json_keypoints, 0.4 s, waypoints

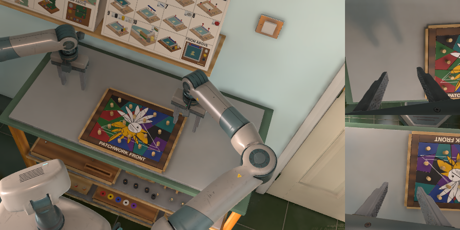R 640 -199 151, 0 0 -100, 9 100 0, 70. L 640 271 150, 0 0 -100, 10 -99 0, 70. Base. Camera -192 -312 1451, 54 11 -83, 34 -93 10
{"right": {"points": [640.3, -199.8, 271.0, 635.8, -244.1, 150.9, 644.2, -154.7, 151.1]}, "left": {"points": [640.4, 270.2, 269.6, 644.4, 225.9, 149.5, 635.4, 315.5, 149.8]}, "base": [0.0, 0.0, 0.000]}

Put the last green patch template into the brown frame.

{"done": true}
